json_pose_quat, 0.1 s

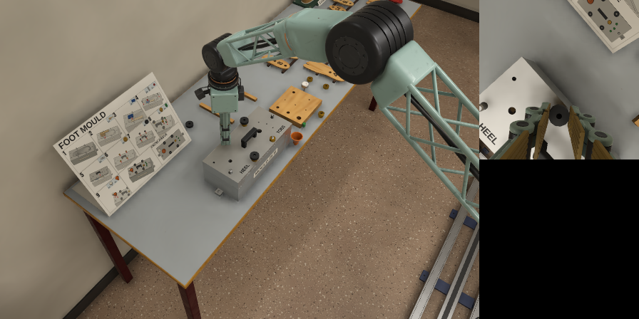R 1006 -169 156, 0 0 -100, 65 -76 0, 30. Base. Camera 428 548 1187, 36 -50 -79, -81 -59 1
{"arm": {"position": [1.006, -0.169, 0.156], "rotation": [0.002, 0.939, 0.344, 0.000], "gripper": 0.030}, "base": [0.000, 0.000, 0.000]}

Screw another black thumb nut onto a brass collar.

{"arm": {"position": [1.006, -0.169, 0.154], "rotation": [0.002, 0.987, 0.162, -0.001], "gripper": 0.020}}
